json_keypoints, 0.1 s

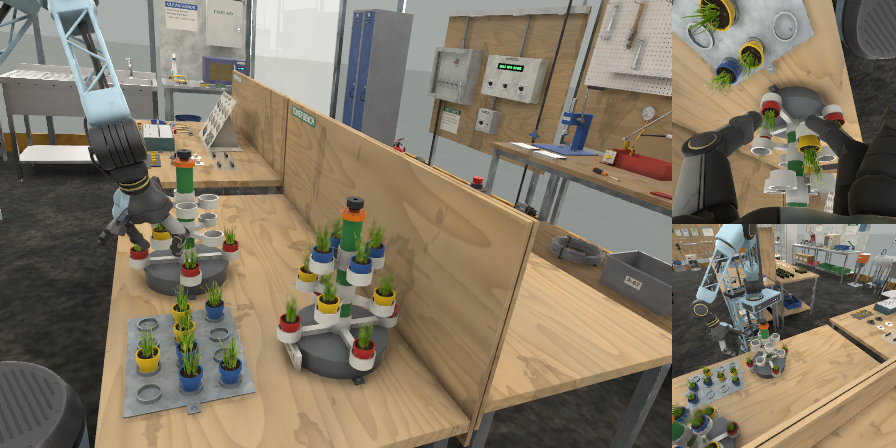R 401 -464 942, 33 20 -92, -52 86 0, 59, tips 0 -42 176, 30 125 157, 0 40 178, -30 122 159. Camera -15 -1368 1408, 69 62 -37, 69 -72 10
{"arm": {"points": [361.3, -488.3, 1052.3, 421.8, -498.0, 941.8, 381.1, -430.6, 941.7], "thumb": [0.0, -42.1, 175.8], "index": [30.3, 124.6, 157.0], "middle": [0.0, 40.0, 177.9], "ring": [-30.3, 122.0, 159.4]}}

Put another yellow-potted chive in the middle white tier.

{"arm": {"points": [365.7, -552.7, 1032.2, 421.5, -559.3, 919.0, 372.1, -497.4, 918.7], "index": [30.3, 124.7, 156.9], "middle": [0.0, 39.9, 177.9], "ring": [-30.3, 125.7, 155.9]}}
